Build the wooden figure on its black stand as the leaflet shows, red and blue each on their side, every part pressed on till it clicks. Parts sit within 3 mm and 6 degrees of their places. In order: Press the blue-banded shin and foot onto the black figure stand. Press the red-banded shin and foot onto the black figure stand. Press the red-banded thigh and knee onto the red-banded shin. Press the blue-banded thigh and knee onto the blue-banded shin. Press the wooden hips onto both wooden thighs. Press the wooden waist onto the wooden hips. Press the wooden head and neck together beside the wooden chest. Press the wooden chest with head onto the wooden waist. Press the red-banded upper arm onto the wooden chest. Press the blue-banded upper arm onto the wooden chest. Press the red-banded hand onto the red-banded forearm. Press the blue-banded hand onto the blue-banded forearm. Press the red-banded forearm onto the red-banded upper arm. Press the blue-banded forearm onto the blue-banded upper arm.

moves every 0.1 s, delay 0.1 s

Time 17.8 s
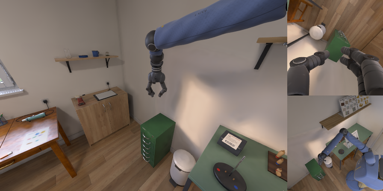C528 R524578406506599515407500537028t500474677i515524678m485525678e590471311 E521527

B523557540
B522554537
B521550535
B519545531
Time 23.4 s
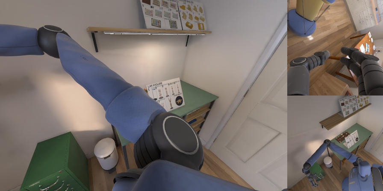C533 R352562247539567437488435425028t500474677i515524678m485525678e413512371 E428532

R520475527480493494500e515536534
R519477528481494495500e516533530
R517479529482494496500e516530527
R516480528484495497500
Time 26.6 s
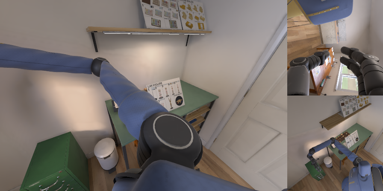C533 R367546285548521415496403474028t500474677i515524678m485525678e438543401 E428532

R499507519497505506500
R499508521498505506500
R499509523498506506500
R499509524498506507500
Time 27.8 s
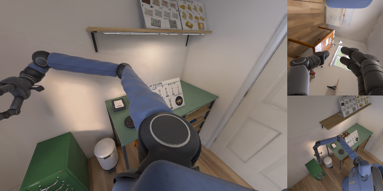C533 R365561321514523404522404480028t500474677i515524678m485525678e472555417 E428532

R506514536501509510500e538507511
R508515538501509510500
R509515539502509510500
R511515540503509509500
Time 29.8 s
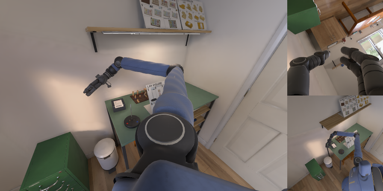C533 R403591408439545435544450425028t500474677i515524678m485525678e562555414 E428532

R532503533511507504500e535486485
R534503533511507504500
R534501531511506503500
R534500529511506502500
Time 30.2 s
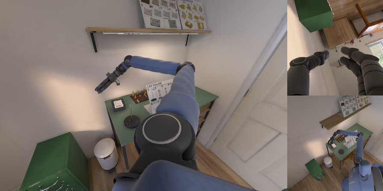C533 R417593422431550448538465415028t500474677i515524678m485525678e576549407 E428532

R533499528511505502500
R533498526511505502500
R532497524511505501500
R531495522510505501500
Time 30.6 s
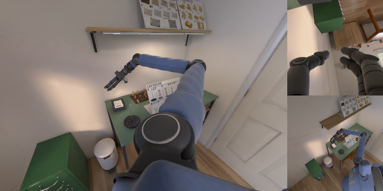C533 R429593432427555460533477408028t500474677i515524678m485525678e585546402 E428532

R530495521510504501500
R529495519509504500500e520484484
R528495518509504500500
R526494516509503500500
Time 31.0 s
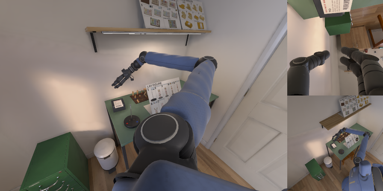C533 R442591443424560474527492404028t500474677i515524678m485525678e597538393 E428532

R525493514508503500500
R524494513508503500500
R522494511507502499500
R519494510506502499500
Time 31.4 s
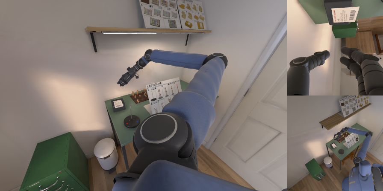C533 R452589449424562484524503403028t500474677i515524678m485525678e603534387 E428532

R517494509506502499500
R516495508505502500500
R514495506504502500500
R512495505504501499500
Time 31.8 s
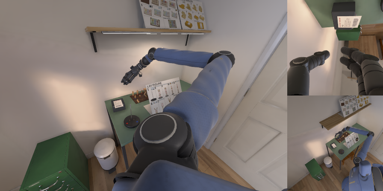C533 R459587453424564490521510403028t500474677i515524678m485525678e607531382 E428532

R509495504503501499500
R506496503502501500500
R505497502502501500500
hold
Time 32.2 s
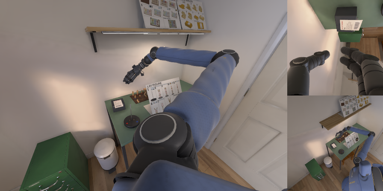C533 R462586455424565494520513403028t500474677i515524678m485525678e609529380 E428532

hold
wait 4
R499498499
hold
hold
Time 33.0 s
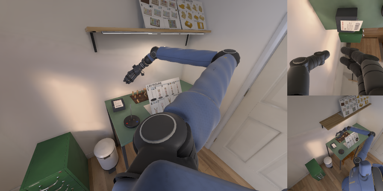C533 R462586455424565494520514403028t500474677i515524678m485525678e609529380 E428532

R499499499
hold
R500500499
R500504499e498503502
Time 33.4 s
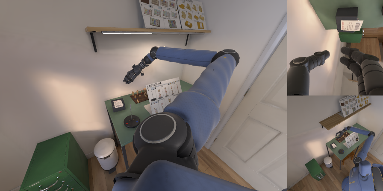C533 R462587455424565494520514403028t500474677i515524678m485525678e609529380 E428532

R500510499e498510502
R500518499e498517502
R500523499e498521502
R500521499e498521502
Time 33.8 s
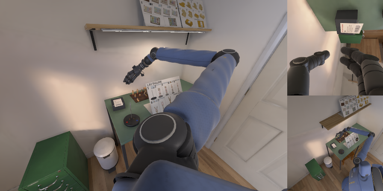C533 R462588456424565494520514403028t500474677i515524678m485525678e609528380 E428532

R500518498e498521502
R500517498e498520502
R500517498e498520502
R500517499e498520502
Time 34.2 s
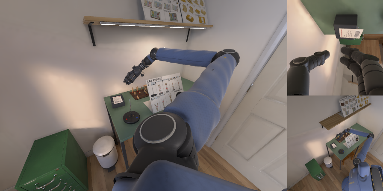C533 R462588455424565494520514403028t500474677i515524678m485525678e609529380 E428532

R500517499e498521502
R500519499e498521502
R500520499e498522502
R500520499e498523502
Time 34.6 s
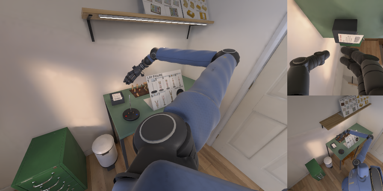C533 R462588456424565494520514403028t500474677i515524678m485525678e609528380 E428532

R500517499e498523502
R500511498e498519502
Re498511502
hold
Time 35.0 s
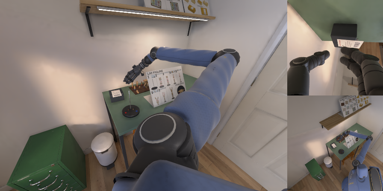C533 R462586455424565494520514403028t500474677i515524678m485525678e609529380 E428532

hold
hold
hold
R503500503501499499500
R507500506502498498500
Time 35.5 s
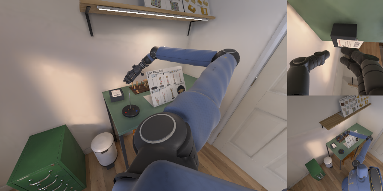C533 R462586456424565494520514403028t500474677i515524678m485525678e608528380 E428532

R513501513503498496500
R519502519505497495500
R527503527506495492500
R533504532507493490500e480473508
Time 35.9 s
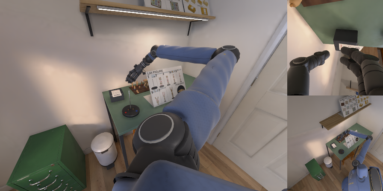C533 R469588462429570494525517405028t500474677i515524678m485525678e605521381 E428532

R535504535508493490500e477478511
R534505535508493490500e476478511
R534505534507493490500
R533504532506493490500
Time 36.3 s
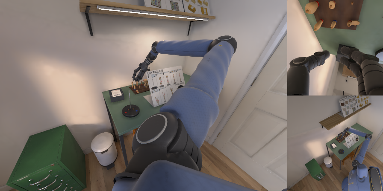C533 R484590477440580495538523410028t500474677i515524678m485525678e596510384 E428532

R532504531506493490500
R531504530506493490500
R530504530506493491500
R530504529506494491500
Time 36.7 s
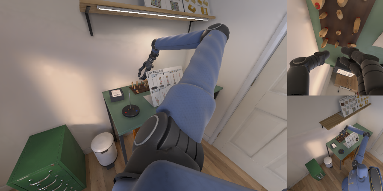C533 R496592489450587495549523416028t500474677i515524678m485525678e586501387 E428532

R530504529505494491500
R529503528505493491500
R529504528505493491500
R529504527504493491500
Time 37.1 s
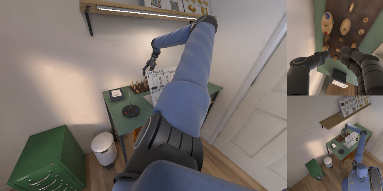C533 R509595501462592496560522423028t500474677i515524678m485525678e572493392 E428532

R528503527504493492500
R527503526504493492500
R528503526504494492500
R528503526504494492500
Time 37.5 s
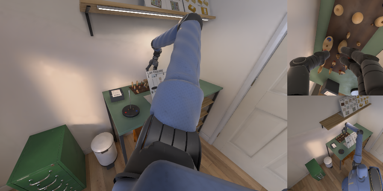C533 R523597515475597497571517432028t500474677i515524678m485525678e554491399 E428532

R527503525503493492500
R527504525503493491500
R527504525503493491500
R526504524503493492500
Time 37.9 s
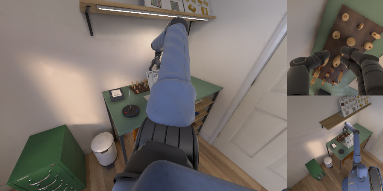C533 R533599525485599498578511439028t500474677i515524678m485525678e543495404 E428532

R526503523502494493500e475532519
R524505522502494493500
R521506519502494493500
R515507512
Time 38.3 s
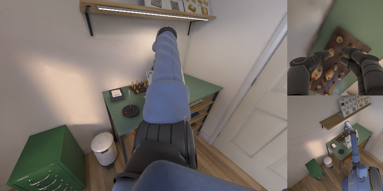C533 R545602536497600499586502448028t500474677i515524678m485525678e531507412 E428532

R509506505501498498500
hold
hold
R499498498
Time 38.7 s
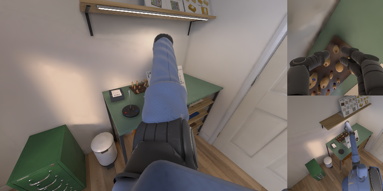C533 R549604539500600499587500451028t500474677i515524678m485525678e531510413 E428532

hold
hold
R500503498
R500507497501501500500
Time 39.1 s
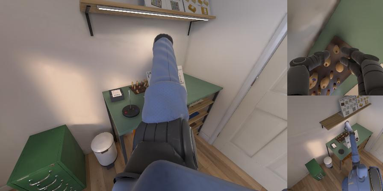C533 R549604539500600500587500451028t500474677i515524678m485525678e531511414 E428532

R500513498
R500516498
R500515499
R500510498500501500500
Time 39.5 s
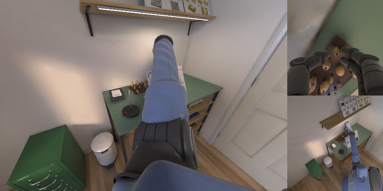C533 R549610540500600500587500450028t500474677i515524678m485525678e531513414 E428532

R500503497
R500499497
hold
hold
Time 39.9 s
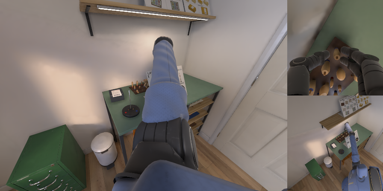C533 R549613540500600500586500449028t500474677i515524678m485525678e531514415 E428532

R500498497t500504500i500496500m500496500
R500497497t500512500i500488500m500488500
Rt500504499i500497499m500497499
R500497497t500502500i500498500m500498500
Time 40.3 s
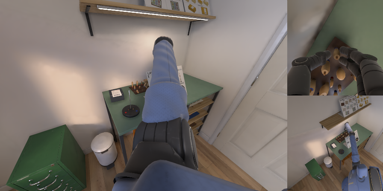C533 R549613540500600500586500449013t500482677i515517678m485517678e531514414 E428532

Rt500501500i500499500m500499500
R500498497t500507498i500494499m500494499
Rt500503500i500497500m500497500
Rt500501500
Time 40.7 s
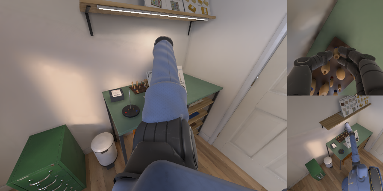C533 R549613540500600500586500449010t500484676i515516678m485516678e531514414 E428532

Rt500505499i500496499m500497499
Rt500510496i500492497m500493497
Rt500512494i500490496m500491496
Rt500511495
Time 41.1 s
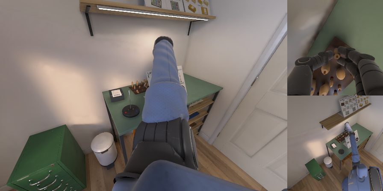C533 R549612540500600500586500449006t500486675i515515678m485514677e531514414 E428532

Rt500511496i500489496m500492498
hold
Rm500493498
R499497496
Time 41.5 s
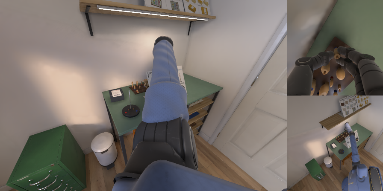C533 R549612540500600500586500449006t500486676i515515678m485513677e531514414 E428532

hold
R500498497
hold
hold
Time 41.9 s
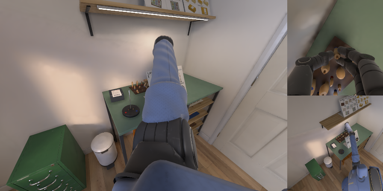C533 R549612539500600500586500449006t500486676i515515678m485513677e532513414 E428532

R500493498
R500487497
R502480493
R505476487
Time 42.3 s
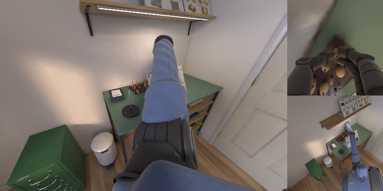C533 R549608539500600500586500449006t500486676i515515678m485513677e532510413 E428532

R510477479e508488494
R514480472499500500500e513483491
R518485467e516477487
R521488464e516472484
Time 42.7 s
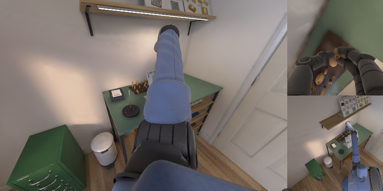C533 R554601530500600500586500449006t500486676i515515678m485513677e536501408 E428532

R522492463498500499500
R519498467
R514504474
R509509484
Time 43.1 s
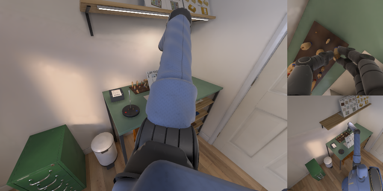C533 R562599517501600499586499449006t500486676i515515678m485513677e545486399 E428532

R504508493
hold
R500500498
hold
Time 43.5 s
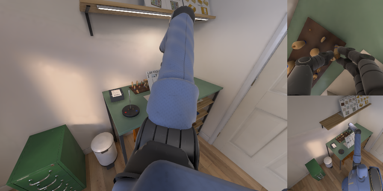C533 R563603514501600498586498449006t500486676i515515678m485513677e548485397 E428532

hold
hold
hold
R501499500
hold
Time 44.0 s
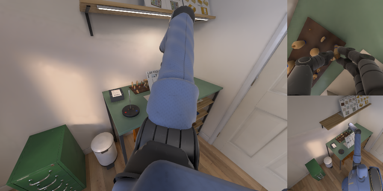C533 R563603514501600498586498449006t500486676i515515678m485513677e547485397 E428532

hold
hold
R500500497501500499500
R500503496501500498500
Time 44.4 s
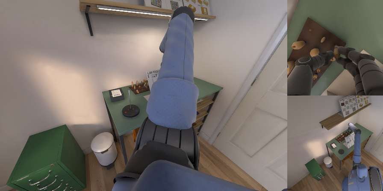C533 R563603514501600499586498449006t500486676i515515678m485513677e547485397 E428532

R499504496501499498500
R500504498
R500504498
R501504498
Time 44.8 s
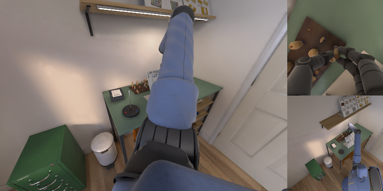C533 R563606514503600499586497450006t500486676i515515678m485513677e547485397 E428532

hold
Rt500511495i500488495m500494498
hold
hold
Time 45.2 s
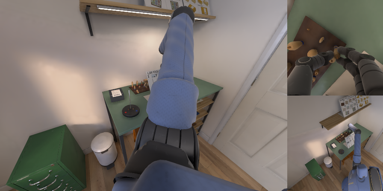C533 R563606513503600499586497450006t500486676i515515678m485513677e547485397 E428532

R500502499t500512495i500487495m500493498
R500504499t500514494i500486494m500492497
R500505499i500485494m500491497
R501506498
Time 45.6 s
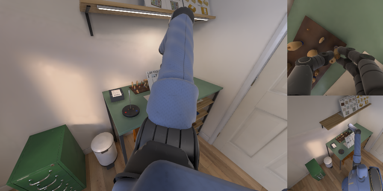C533 R563607514503600499586497450005t500486675i515515677m485513677e547486398 E428532

R501507498
R501508498
hold
hold
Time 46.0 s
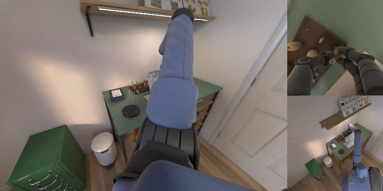C533 R563608514503600500586497450004t500487675i515515677m485512677e548486399 E428532

R500504498
R500502498
R501499498
R501497498
R500492498
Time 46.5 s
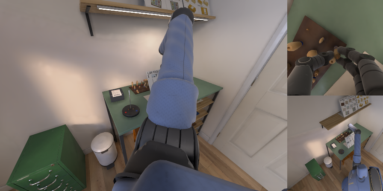C533 R563607514503600499586497450005t500486675i515515677m485512677e547486398 E428532

R500487498
R500484498
R501486498
R501492498
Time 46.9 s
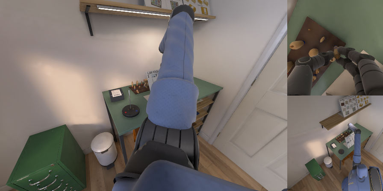C533 R563603514503600499586497450005t500486676i515515677m485512677e546483397 E428532

hold
Rt500513494m500493497
hold
hold
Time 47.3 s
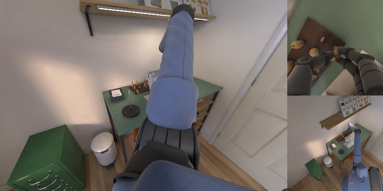C533 R563602513503600499586497450005t500486675i515515677m485512677e546483397 E428532

R500492498i500486495
R499486498t500512495i500487495m500494498
R497475496500501500500
R493467494
